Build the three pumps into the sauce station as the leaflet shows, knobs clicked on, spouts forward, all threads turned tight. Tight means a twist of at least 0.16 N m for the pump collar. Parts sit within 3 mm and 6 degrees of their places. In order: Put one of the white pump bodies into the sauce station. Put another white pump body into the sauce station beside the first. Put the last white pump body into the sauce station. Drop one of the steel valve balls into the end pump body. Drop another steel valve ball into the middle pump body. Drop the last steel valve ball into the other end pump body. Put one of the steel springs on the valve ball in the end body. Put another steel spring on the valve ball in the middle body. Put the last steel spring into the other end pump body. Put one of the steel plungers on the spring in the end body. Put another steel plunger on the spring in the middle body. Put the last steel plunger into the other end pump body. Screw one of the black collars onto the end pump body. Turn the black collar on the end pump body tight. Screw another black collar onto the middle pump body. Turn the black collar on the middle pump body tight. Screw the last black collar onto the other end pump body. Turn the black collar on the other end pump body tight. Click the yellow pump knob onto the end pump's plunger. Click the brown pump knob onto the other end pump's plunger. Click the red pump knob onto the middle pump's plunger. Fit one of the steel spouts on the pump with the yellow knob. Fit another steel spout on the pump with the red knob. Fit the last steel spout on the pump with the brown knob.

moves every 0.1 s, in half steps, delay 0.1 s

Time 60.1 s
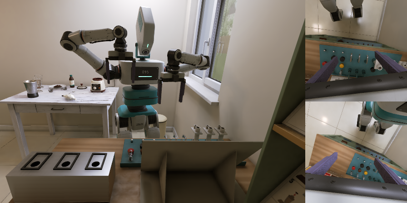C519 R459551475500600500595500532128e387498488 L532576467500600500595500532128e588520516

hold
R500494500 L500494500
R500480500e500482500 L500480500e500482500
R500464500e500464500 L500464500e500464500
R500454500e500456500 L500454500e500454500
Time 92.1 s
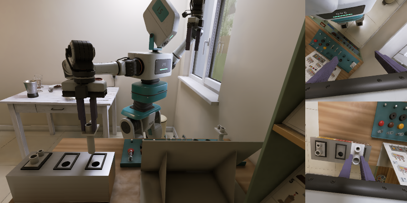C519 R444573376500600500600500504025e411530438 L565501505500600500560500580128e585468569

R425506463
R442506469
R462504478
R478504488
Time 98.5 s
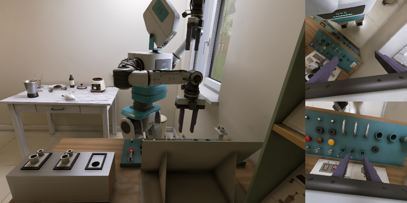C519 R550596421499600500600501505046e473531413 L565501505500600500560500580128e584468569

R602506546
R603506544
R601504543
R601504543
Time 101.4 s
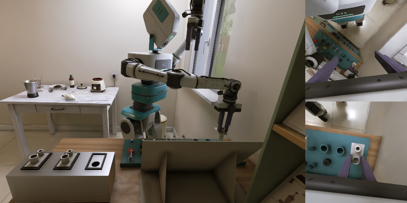C519 R607608446500600500600500505025e532537447 L565501505500600500560500580128e584469569

hold
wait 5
R500482500
R498460500
R497438497
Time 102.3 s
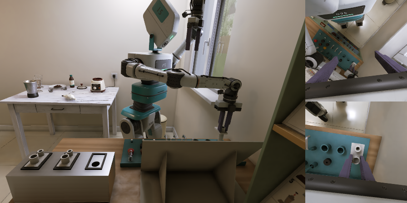C519 R607606446500600500600500505025e532536447 L565501505500600500560500580128e584469569

R487430493e488462481
R460436480e461464451
R434448467e435472428
R416460457
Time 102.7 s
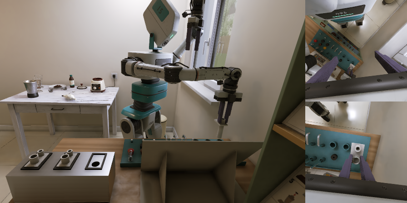C519 R601592443500600500600500505025e528529441 L565501506500600500560500580128e585468569

R408462455
R406462454
R406462454
R406462454
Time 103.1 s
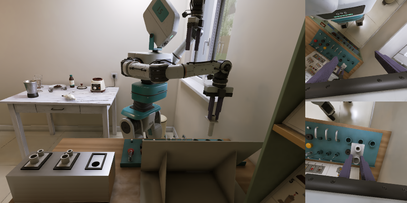C519 R582583433501600500600499505025e510526425 L565501506500600500560500580128e585468569

R408464455e414486463
R406468454e409484469
R405474452
R403486451501502502500
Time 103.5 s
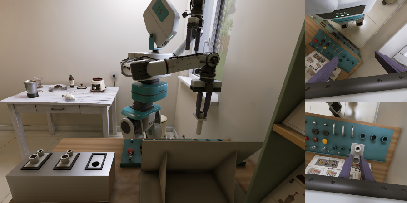C519 R562576423500600500600500505025e490523416 L565502506500600500560500580128e585468569

R403490451
R401498451
R403498451
R403498451e410500505
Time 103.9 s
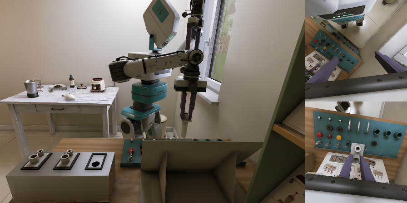C519 R540574412500600500600500504025e470525413 L565501505500600500560500580128e584469569

R403496451
R403496451
R401498451
R403498449
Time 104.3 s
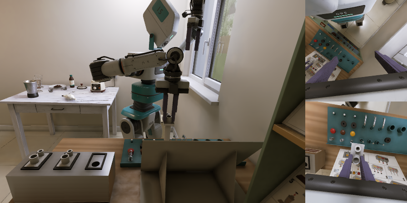C519 R519574402500600501600500505025e450526415 L565501506500600500560500580128e584469569

R403498451
R403498451
R403498451
R403498451
